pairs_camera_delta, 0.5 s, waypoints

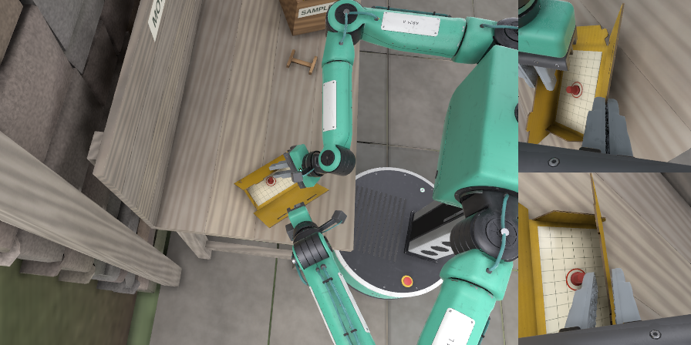R 49 -5 1145, -70 12 70, -45 -84 -30, 16. L 109 101 1090, -5 -38 93, 41 83 36, 1. Base. Camera 1154, 2 -35 -94

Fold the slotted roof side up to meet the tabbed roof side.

R: position x=+16 y=-4 z=-15 rotation rx=-0.3 ry=+0.3 rz=-0.4 | L: position x=+1 y=+0 z=+0 rotation rx=+0.4 ry=-0.1 rz=-0.1 grip=-1 | base forward=+0 left=+0 turn_left=+0.0
